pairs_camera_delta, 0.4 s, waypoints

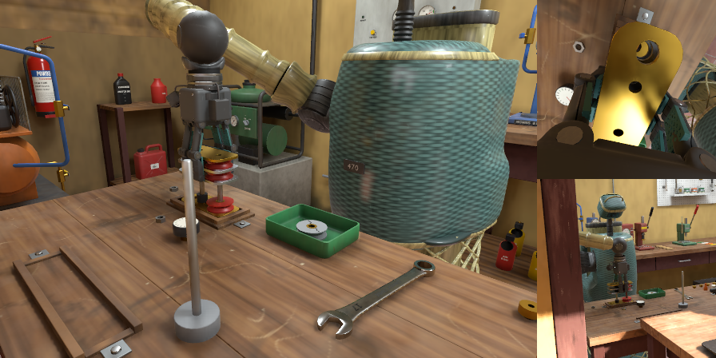R -114 -23 683, 0 95 30, 69 -21 69, 57. Camera 1075, 0 -95 -30

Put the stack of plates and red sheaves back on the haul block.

position x=+0 y=+6 z=+2 rotation rx=-0.1 ry=+0.0 rz=+0.0 grip=-12
